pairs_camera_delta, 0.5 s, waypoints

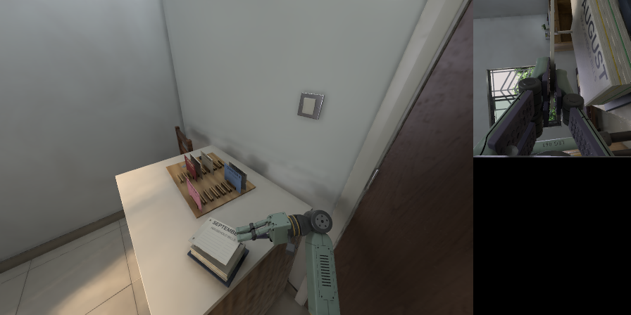R 17 243 491, -99 15 -8, 10 88 46, 3. Base. Camera 551, 0 -86 -50

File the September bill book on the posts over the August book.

position x=+0 y=+17 z=+10 rotation rx=-0.6 ry=+0.8 rz=-0.5 grip=-3
